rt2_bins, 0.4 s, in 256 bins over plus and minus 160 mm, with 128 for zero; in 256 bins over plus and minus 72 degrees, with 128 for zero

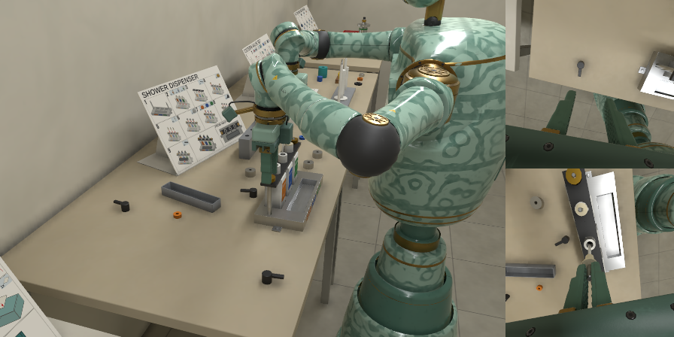R 400 -7 271, 1 1 -100, -100 1 -1, 7. L 350 338 270, 0 0 -100, 1 -100 0, 39. Base. Camera 124 1206 730, 26 -86 -45, -96 -29 0

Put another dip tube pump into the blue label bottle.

0 128 129 94 128 128 128 255 128 128 128 128 128 128 164 128 128 128
